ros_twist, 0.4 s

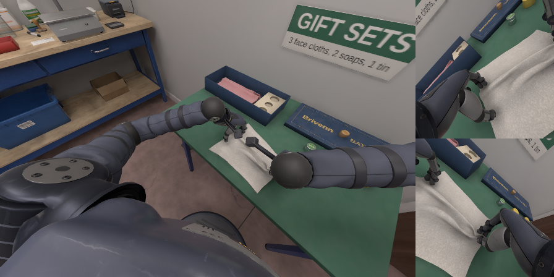R 387 -106 38, 0 -1 -100, 92 -40 0, 1, tips 18 35 125, 26 51 126, 8 51 124, -10 43 56, -22 41 51. L 491 72 16, 1 0 -100, -84 54 -1, 63, tips 15 -7 124, 23 -85 126, 6 -85 125, -10 -40 66, -21 -39 60. Base. Camera 116 29 496, 53 24 -81, 41 -91 0

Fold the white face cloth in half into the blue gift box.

right_twist: {linear: {x: 0.000, y: 0.000, z: 0.000}, angular: {x: 0.00, y: 0.00, z: 0.00}}
right_gripper: {position: 0.000}
right_thumb: {thumb_x: 0.000, thumb_y: 0.000, thumb_z: 0.000}
right_index: {index_x: 0.000, index_y: 0.000, index_z: 0.000}
right_middle: {middle_x: 0.000, middle_y: 0.000, middle_z: 0.000}
right_ring: {ring_x: 0.000, ring_y: 0.000, ring_z: 0.000}
right_little: {little_x: 0.000, little_y: 0.000, little_z: 0.000}
left_twist: {linear: {x: -0.007, y: 0.005, z: 0.001}, angular: {x: 0.00, y: 0.00, z: 0.00}}
left_gripper: {position: 0.044}
left_thumb: {thumb_x: 0.000, thumb_y: -0.003, thumb_z: 0.000}
left_index: {index_x: 0.000, index_y: 0.003, index_z: 0.000}
left_middle: {middle_x: 0.000, middle_y: -0.006, middle_z: 0.001}
left_ring: {ring_x: 0.000, ring_y: 0.000, ring_z: 0.000}
left_little: {little_x: 0.000, little_y: 0.000, little_z: 0.000}
cmd_vel: {linear: {x: 0.000, y: 0.000}, angular: {z: 0.000}}
